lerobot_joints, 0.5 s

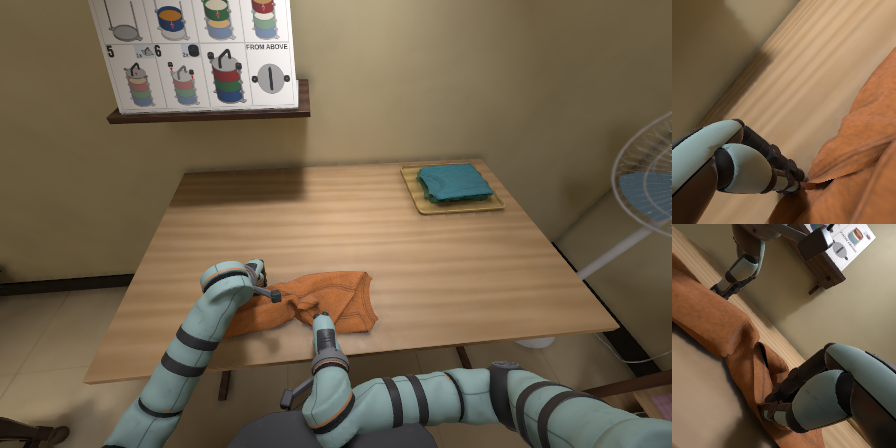R joints 28 19 -80 115 -2 -117 122, 343 0 806, 47 -1 -88, 88 0 47, 0, tips 14 32 105, 18 40 105, 4 40 106. L joints 16 14 -22 112 29 -99 60, 457 147 802, 0 0 -100, -100 0 0, 0, tips 11 -39 105, 20 -41 105, 4 -39 105. Torso joints 259. Base. Head -5 42. Camera 131 -7 1383, 66 -7 -75, -9 -100 1
{"right_j1.pos": 28.1, "right_j2.pos": 18.8, "right_j3.pos": -79.9, "right_j4.pos": 114.7, "right_j5.pos": -2.1, "right_j6.pos": -117.1, "right_j7.pos": 122.5, "right_grip.pos": 0, "right_thumb_x.pos": 13.5, "right_thumb_y.pos": 32.0, "right_thumb_z.pos": 105.0, "right_index_x.pos": 18.2, "right_index_y.pos": 40.4, "right_index_z.pos": 104.9, "right_middle_x.pos": 3.8, "right_middle_y.pos": 39.8, "right_middle_z.pos": 106.4, "left_j1.pos": 15.6, "left_j2.pos": 14.2, "left_j3.pos": -21.9, "left_j4.pos": 112.3, "left_j5.pos": 28.8, "left_j6.pos": -98.5, "left_j7.pos": 59.9, "left_grip.pos": 0, "left_thumb_x.pos": 11.2, "left_thumb_y.pos": -38.5, "left_thumb_z.pos": 104.8, "left_index_x.pos": 19.8, "left_index_y.pos": -40.9, "left_index_z.pos": 105.2, "left_middle_x.pos": 3.8, "left_middle_y.pos": -39.0, "left_middle_z.pos": 105.4, "t1.pos": 258.6, "forward.pos": 0.0, "left.pos": 0.0, "turn_left.pos": 0.0, "pan.pos": -5.1, "tilt.pos": 42.0}

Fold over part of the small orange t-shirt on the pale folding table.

{"right_j1.pos": 29.0, "right_j2.pos": 18.7, "right_j3.pos": -77.4, "right_j4.pos": 119.0, "right_j5.pos": 1.1, "right_j6.pos": -120.4, "right_j7.pos": 120.0, "right_grip.pos": 0, "right_thumb_x.pos": 13.8, "right_thumb_y.pos": 45.1, "right_thumb_z.pos": 100.3, "right_index_x.pos": 17.3, "right_index_y.pos": 34.6, "right_index_z.pos": 102.5, "right_middle_x.pos": 4.1, "right_middle_y.pos": 34.2, "right_middle_z.pos": 103.5, "left_j1.pos": 16.9, "left_j2.pos": 13.2, "left_j3.pos": -19.8, "left_j4.pos": 114.2, "left_j5.pos": 31.5, "left_j6.pos": -103.2, "left_j7.pos": 59.9, "left_grip.pos": 0, "left_thumb_x.pos": 13.5, "left_thumb_y.pos": -52.4, "left_thumb_z.pos": 100.1, "left_index_x.pos": 16.7, "left_index_y.pos": -31.2, "left_index_z.pos": 101.1, "left_middle_x.pos": 4.3, "left_middle_y.pos": -35.7, "left_middle_z.pos": 103.6, "t1.pos": 258.4, "forward.pos": 0.0, "left.pos": 0.0, "turn_left.pos": 0.0, "pan.pos": -5.0, "tilt.pos": 42.0}
